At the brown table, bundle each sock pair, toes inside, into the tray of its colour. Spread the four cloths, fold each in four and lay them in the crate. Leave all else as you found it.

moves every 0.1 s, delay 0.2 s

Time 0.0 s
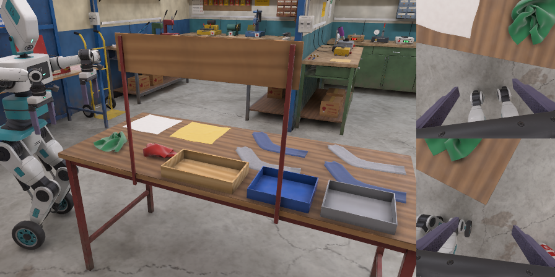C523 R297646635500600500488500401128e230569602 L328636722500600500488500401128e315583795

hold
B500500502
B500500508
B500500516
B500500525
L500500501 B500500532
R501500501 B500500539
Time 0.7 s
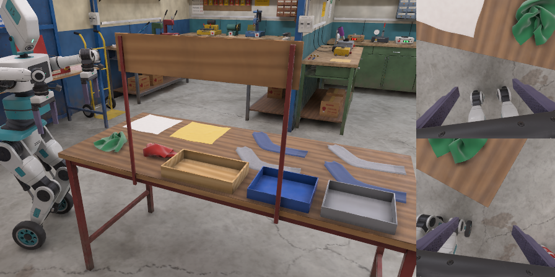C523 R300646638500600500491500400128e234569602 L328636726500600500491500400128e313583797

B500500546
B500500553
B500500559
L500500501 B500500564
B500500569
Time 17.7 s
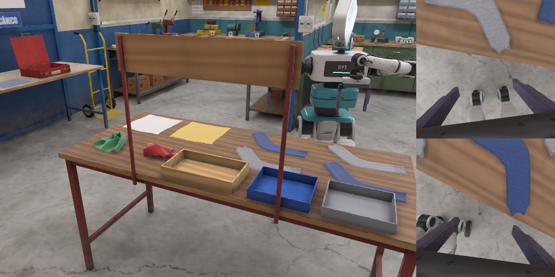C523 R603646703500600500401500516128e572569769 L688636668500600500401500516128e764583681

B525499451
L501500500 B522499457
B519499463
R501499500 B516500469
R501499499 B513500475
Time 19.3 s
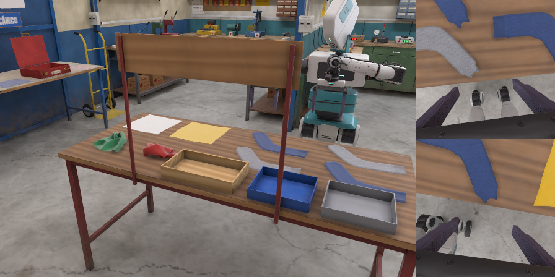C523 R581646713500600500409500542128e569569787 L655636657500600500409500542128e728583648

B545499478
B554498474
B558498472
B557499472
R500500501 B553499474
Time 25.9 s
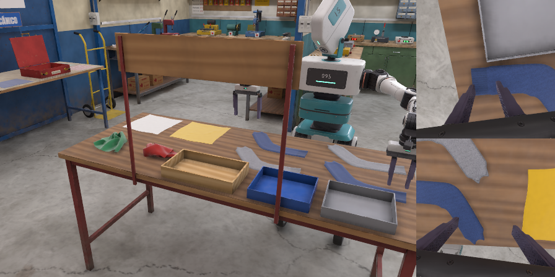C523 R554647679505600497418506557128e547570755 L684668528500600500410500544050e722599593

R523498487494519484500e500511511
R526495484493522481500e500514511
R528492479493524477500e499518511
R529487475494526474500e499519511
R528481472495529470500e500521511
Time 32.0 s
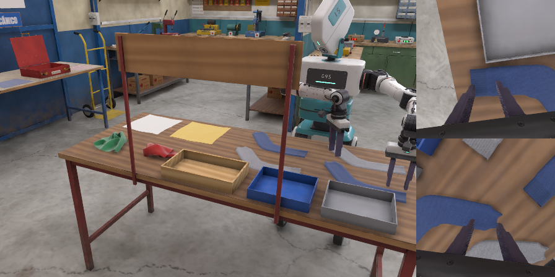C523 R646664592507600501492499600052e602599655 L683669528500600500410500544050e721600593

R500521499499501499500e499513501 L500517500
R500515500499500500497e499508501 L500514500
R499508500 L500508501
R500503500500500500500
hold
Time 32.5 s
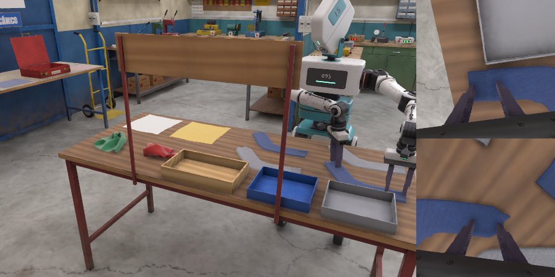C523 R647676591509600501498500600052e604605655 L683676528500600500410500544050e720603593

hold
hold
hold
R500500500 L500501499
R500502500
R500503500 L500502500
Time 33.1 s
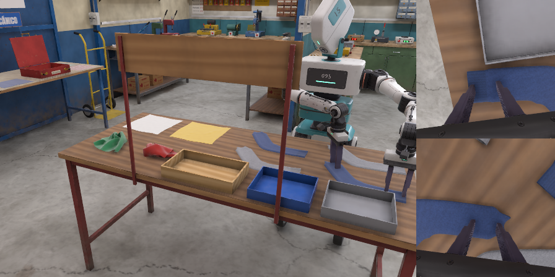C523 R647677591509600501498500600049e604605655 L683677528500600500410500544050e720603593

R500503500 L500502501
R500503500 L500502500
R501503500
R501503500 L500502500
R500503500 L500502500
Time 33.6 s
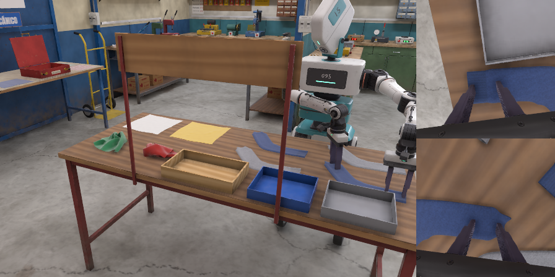C523 R647678591509600501498500600049e604606656 L683678528500600500410500544050e720604593

L500502500
L500502500
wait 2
L500502500
L500503500
hold
L500503500
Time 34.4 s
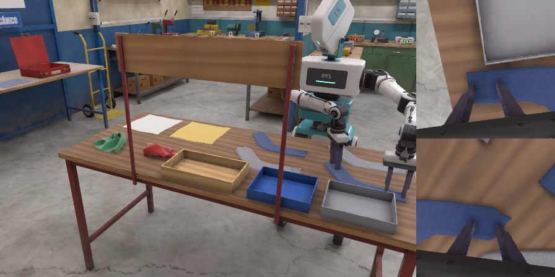C523 R647679591509600500498500600049e604606656 L683679528500600500410500544050e720604593

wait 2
R500503500500500500490 L500504500501500499490
R500503500500500500490 L500504500501500499490
R500503500501500500490 L500503500500500500490
L500504500500500500490
R501503501500500500503
hold
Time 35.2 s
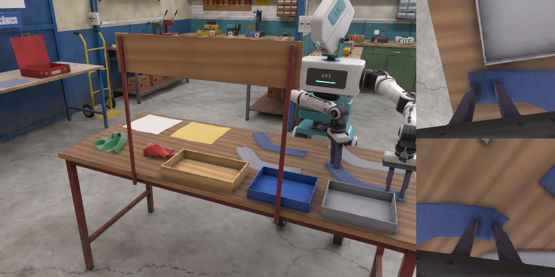C523 R647679591508600500498500600040e604606656 L683679528500600500410500544040e719604593

R500504499501500499494 L500504500500500500493
R500504497 L498504501
R500503496500500500490 L497504501501500500491
R500504496500500500490 L496504502501500500500
R500504496 L496504502500500500493
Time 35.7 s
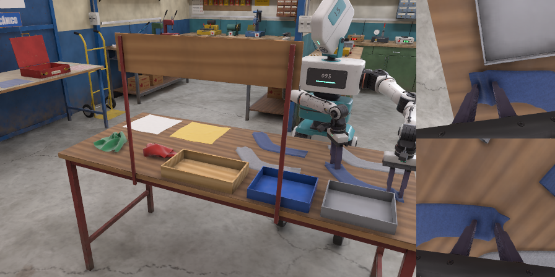C523 R647679590509600500498500600043e605606655 L683679528500600499410501544033e719604593

R500503496 L496504502
R500504495 L496505502501500500492
R500504495500500500490 L495505502
R500501499500500500490 L500501499500500500495
R500501499500500500490 L500501499500500500495
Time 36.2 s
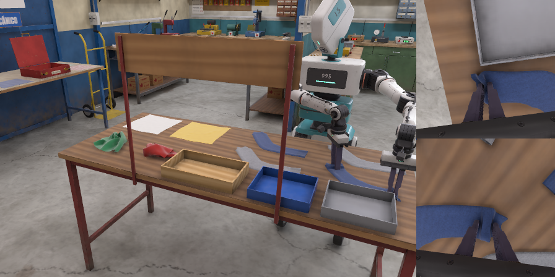C523 R647679589509600500499500600033e607606655 L681679529500600500410500544010e719604593

R500501500500500500490
R500501501500500500490
R500501500501500500494
R500501500 L500501500500500500490
hold
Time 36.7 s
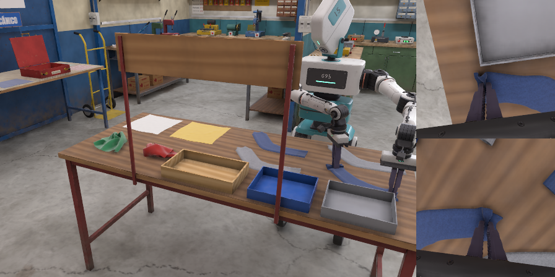C523 R647678588509600500498501600009e607606655 L681679529500600500410500544005e719604593

R500500500500500500500 L500500500
hold
hold
R500501500
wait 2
R500501501 L500501500
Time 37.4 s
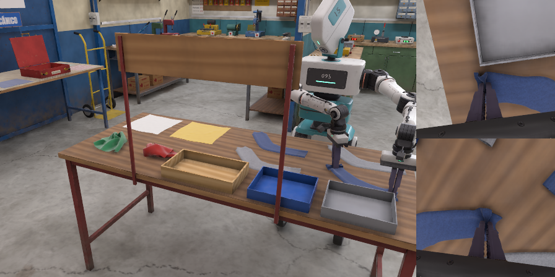C523 R646678588509600500499500600006e607606655 L681678529500600500410500544004e719604593

R500501502
R499501502 L500501501
R499501503 L499501502
R499500504 L499501502
R498500503 L499500502
R499501502 L500500502
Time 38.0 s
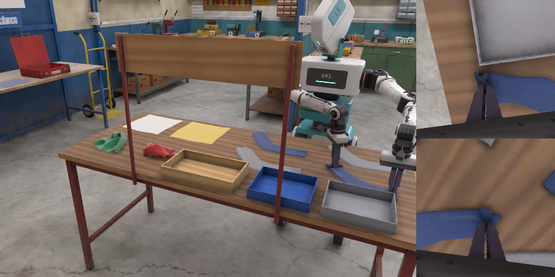C523 R646678589509600500499500600006e606606655 L681679529500600500410501544004e720604593

R499501502
hold
hold
hold
R499496502 L499496502
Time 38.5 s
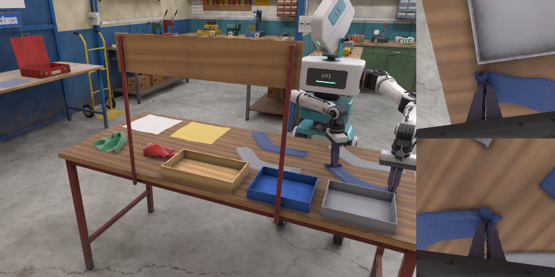C523 R646678590509600500499500600006e604606656 L681678530500600500410500544004e721604593

R498490504 L497490504
R497483506500500501500 L496483506
R495478507 L494478509
R493475510500500502500 L492475512
R492474512 L490474514
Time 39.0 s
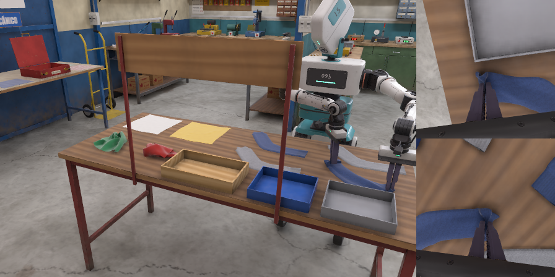C523 R645673592508600500499500600006e601604656 L679673532500600499410501544004e723603593

R491476514501500501500 L489477515
R489480514501500501500e482487505 L488481516
R488484515501499501500 L487484516
R488486516501499501500 L487486518e501492499
R487488517 L486488519
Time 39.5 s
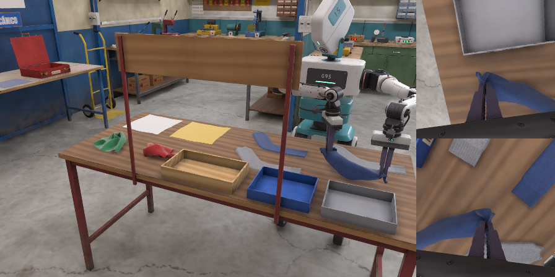C523 R640660599505600500499500600006e591597658 L673661540500600499410501544004e727598593

R486488518500500501500 L484488519
R484489519 L483489520
R483489519501500501500 L482489521
R482490520 L482489521
R482490521501500501500 L481490521
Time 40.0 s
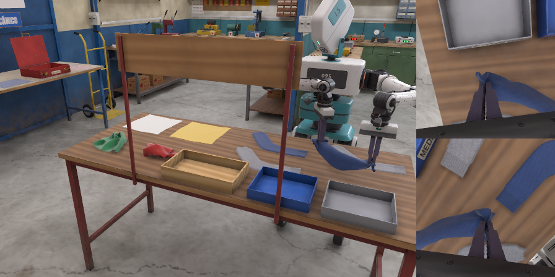C523 R632654609504600500498501600006e579594663 L665654551500600499410501544004e727595593

R480491522 L479491523
R479492523501499501500 L478492524
R478493524 L478493524
R478494524500500501500e478495520 L478494525e486494499
R476495525500500501500 L477495526e486494500
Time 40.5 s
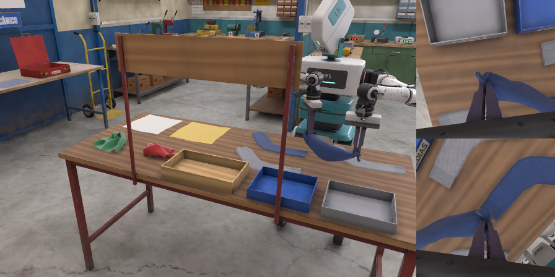C523 R621648622502600500497500600006e567592672 L654649564500600499410501544004e722594593

R475496526501500501500 L476496526e483497500
R477497524 L477498524e485499501
R480499521501499501500 L480499521
R484499517 L485499516
R489499511 L489499511
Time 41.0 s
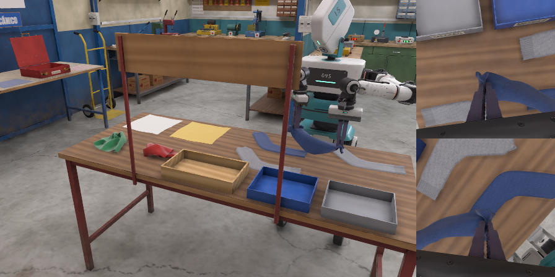C523 R608646635501600500497500600006e554591685 L641647578500600499410501544004e714592593

R495500506 L495500506
hold
hold
hold
hold
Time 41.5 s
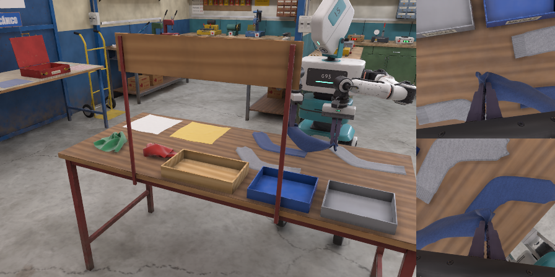C523 R604646639500600500496500600006e550592690 L637646582500600500410501544004e710592593

hold
R495500503 L495501503
R490501507 L490501507
R484502511 L484501512
R479502514 L480501516500499500500
R475502518 L475502519
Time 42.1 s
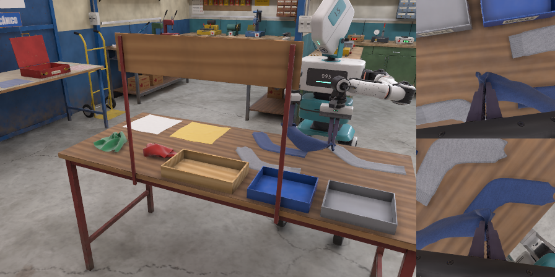C523 R601646642500600500496500600006e549592693 L635647584500600500410501544004e708592594

R472502520 L471502522
R470502521 L470502523
R470502521 L471502523500499501500e475497508
R471502521 L471502523
R471503521 L471502523
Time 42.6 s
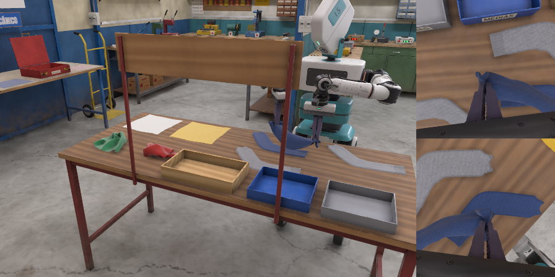C523 R587647652500600500496500600006e542594709 L620648596501600500410501543004e695592597

R470503521 L470504523
R470502520500499501500 L470502522500499501500
R471502520 L471502523
R471502520 L472502523
R474502519 L474502520
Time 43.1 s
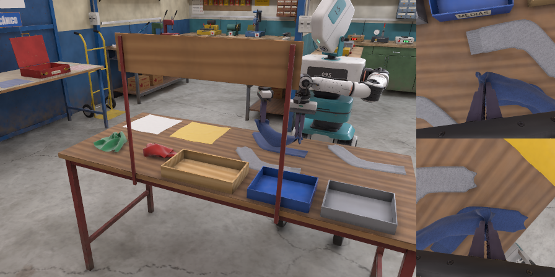C523 R570649664500600500495500600006e539594729 L604649609500600500409500542004e679592604

R478502516 L477501517500499500500
R483501511 L483501513
R488501508 L489501509
R494500504 L494500504
L498500501500500501500
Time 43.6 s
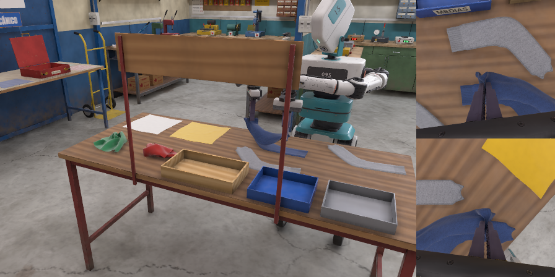C523 R558650673500600500495500600006e540594744 L592650619500600500409500541004e666592614

R500500500
hold
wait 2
R501502500 L500502500
R502505500 L501504501
R502508501 L502507502
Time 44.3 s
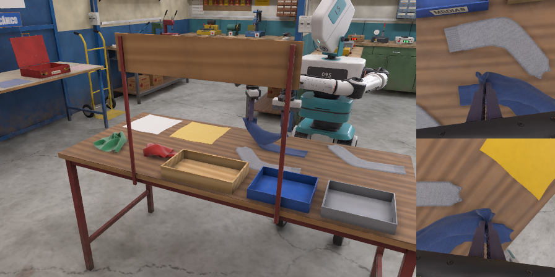C523 R557650673500600500495500600006e540594745 L591650619500600500409500541004e665592615

R503510502 L503510502
R504512503 L504512502
R505513503 L505513503500499499500
R506513503 L506513504
R506512504 L507512505500500500500
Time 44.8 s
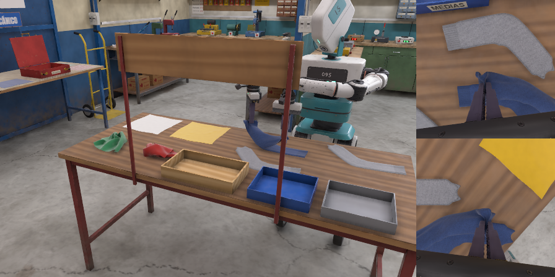C523 R559654674500600500495500600006e540595746 L592654620499600500409500541004e667595614

R507512505 L508512505
R508512505 L509511505
R509512506 L509511505
R509511506500499499500 L509512505
R509510505 L508511505
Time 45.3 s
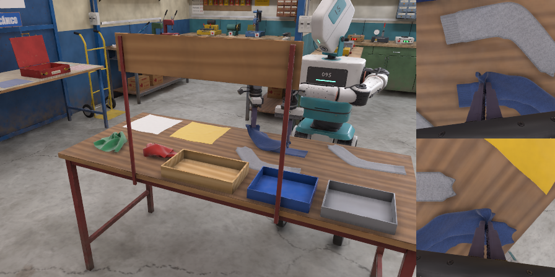C523 R563661676499600500496500600006e541597748 L596661623500600500409500541004e670599611

R508511506500500500500 L508511505
R509511506 L509511506
R509511506 L509511506
R509511506 L509511506
R508511505 L509511506
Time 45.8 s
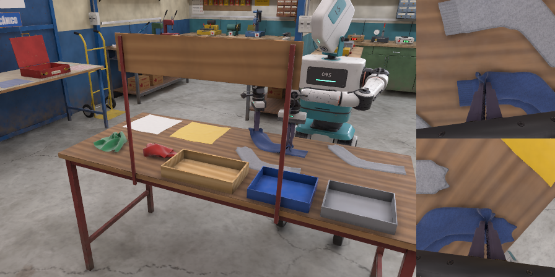C523 R568668679500600500495500600006e541598750 L601667626500600500409500541004e674603609

R509511506 L508511505e505503497
R508511505 L508511505
R507510505 L508510505
R507509504 L507509504
R505506503 L505507503
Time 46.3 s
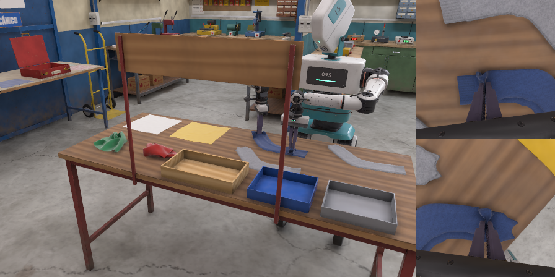C523 R572674682500600500495500600006e541599751 L606674629500600500409500541004e677606607

R503504502 L503504502
R502502501 L501502501
R501501501
hold
hold
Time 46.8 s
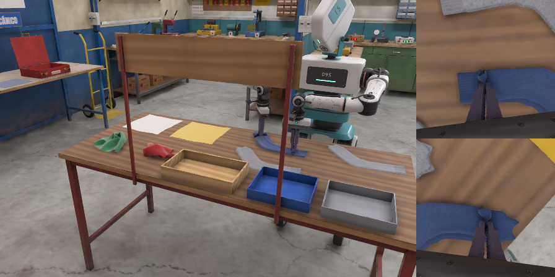C523 R575677684500600500495500600006e541600751 L608677630500600500409500541004e679608606

R500502499500500500504 L500502500500500500510
R500503500500500500513 L500503500500500500514
R499502502 L502502500
R499501504500500500517 L504501499500500500523
R500500504 L504501498
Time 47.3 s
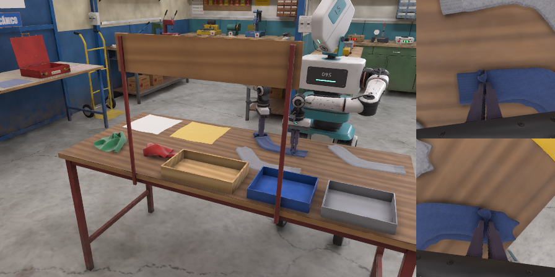C523 R575678684500600500495500600018e541601751 L608678630500600500409500541004e679609606

R500500504500500500509 L504501498500500500514
R500501504 L504500498
R500501504500500500508 L504500498500500500508
R500500505 L504500498
R500500505500500500508 L504500499500500500508
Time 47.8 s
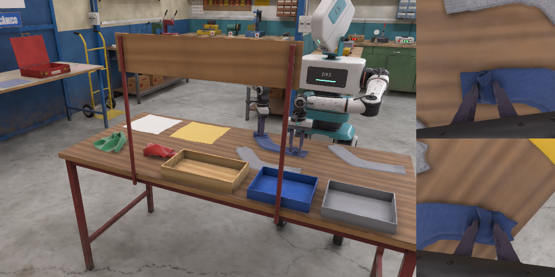C523 R575678686500600500495500600043e542600753 L611678629500600500409500541043e681609605

R500500504 L504500499
R499500504 L504500498
R499501504 L504500498
R500501504 L503500499
R500500503 L502500499
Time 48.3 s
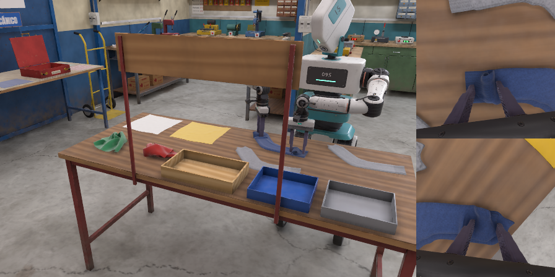C523 R575678689500600500495500600052e543599756 L613678628500600500409500541052e683609604

hold
hold
hold
R500494500e500504501 L500495500
R500488500e501504500 L500488500
R500482500 L500481500
